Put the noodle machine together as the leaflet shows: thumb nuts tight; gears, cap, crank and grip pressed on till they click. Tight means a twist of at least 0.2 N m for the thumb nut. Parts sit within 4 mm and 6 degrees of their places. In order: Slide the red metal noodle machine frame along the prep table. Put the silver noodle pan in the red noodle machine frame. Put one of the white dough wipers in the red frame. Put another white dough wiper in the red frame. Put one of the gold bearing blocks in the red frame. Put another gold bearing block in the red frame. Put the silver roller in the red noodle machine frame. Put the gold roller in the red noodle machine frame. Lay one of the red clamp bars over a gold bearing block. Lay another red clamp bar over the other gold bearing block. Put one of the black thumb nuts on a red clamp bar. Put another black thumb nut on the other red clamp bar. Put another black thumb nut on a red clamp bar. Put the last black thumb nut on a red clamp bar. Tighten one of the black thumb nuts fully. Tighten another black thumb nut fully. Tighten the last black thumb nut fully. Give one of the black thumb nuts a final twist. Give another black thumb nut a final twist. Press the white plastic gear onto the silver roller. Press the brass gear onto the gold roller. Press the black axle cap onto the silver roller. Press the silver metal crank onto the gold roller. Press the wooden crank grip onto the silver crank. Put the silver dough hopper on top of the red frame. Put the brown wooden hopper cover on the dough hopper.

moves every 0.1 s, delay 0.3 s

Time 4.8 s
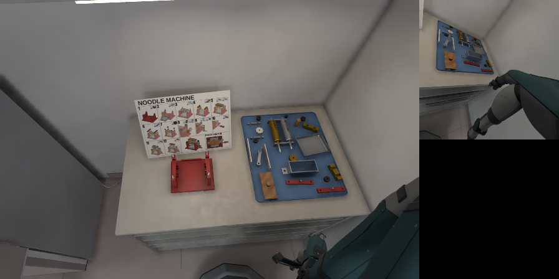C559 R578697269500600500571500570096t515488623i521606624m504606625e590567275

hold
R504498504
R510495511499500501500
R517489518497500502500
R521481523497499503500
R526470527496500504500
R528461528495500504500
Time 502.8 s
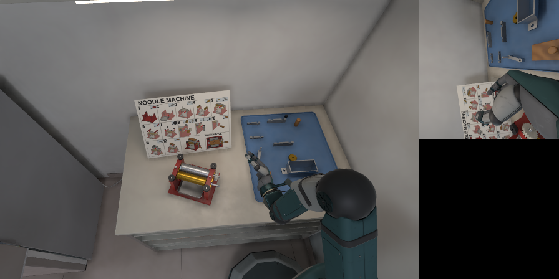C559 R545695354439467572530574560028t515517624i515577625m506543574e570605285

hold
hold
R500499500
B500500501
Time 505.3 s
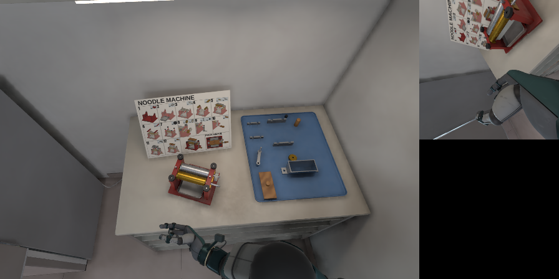C559 R465694278406467506478574563028t515517624i515577625m506543574e530604246

B500500546
B500500537
R500500501 B500500529
B500500519
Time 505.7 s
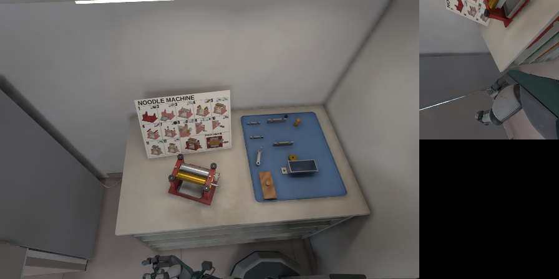C559 R457694254406467490468574559028t515517624i515577625m506543574e526604235

B501500509
R500500501 B504500502
B512500500
B522500499
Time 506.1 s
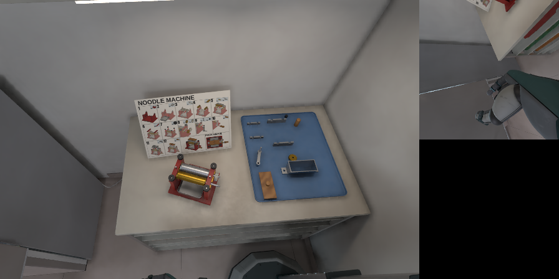C559 R455694244407467483464574556028t515517624i515577625m506543574e525604231

R498501500500500500500 B532500500
B541500500
B549500501
B557500501
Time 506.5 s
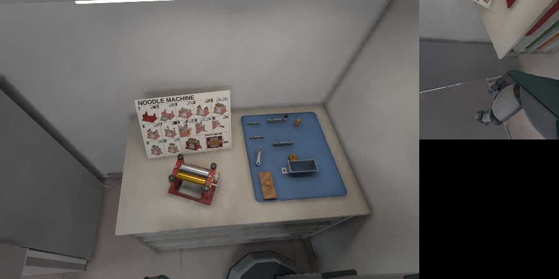C559 R449694244407467483464574556028t515517624i515577625m506543574e517604231

B563500501
B567500500
B570500500
B572500501
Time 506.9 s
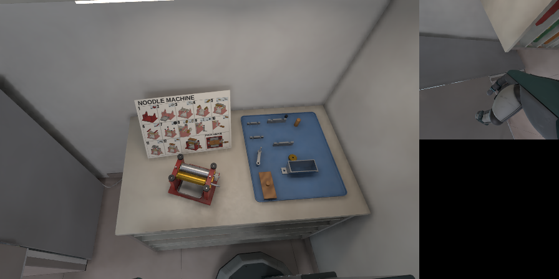C559 R424694242407467483463574556028t515517624i515577625m506543574e494604229

B572500501
B570500501
B567500500
B563500500
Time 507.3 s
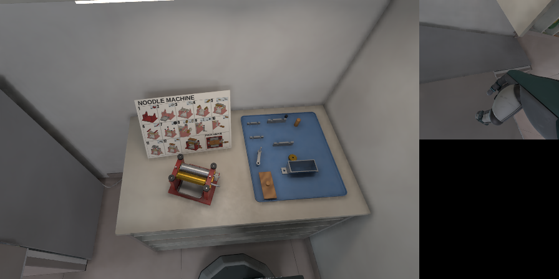C559 R394694240407467483463574556028t515517624i515577625m506543574e465604227

B556500500
B549500501
B541500501
B533500500
